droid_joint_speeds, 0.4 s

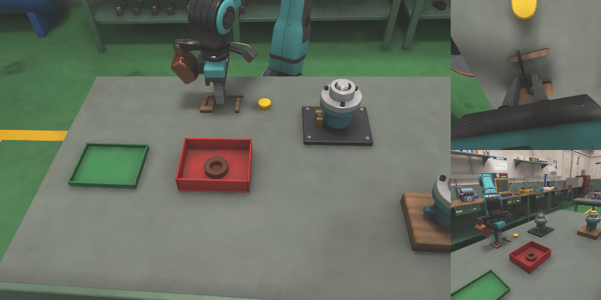R joints 22 -22 128 0 74 64, 399 -135 16, 0 1 -100, 100 7 0, 24. Camera 1178 55 662, -67 -16 -73, -16 98 -7

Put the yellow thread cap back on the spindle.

[-0.08, -0.04, -0.09, 0.00, 0.13, 0.08, 0.71]
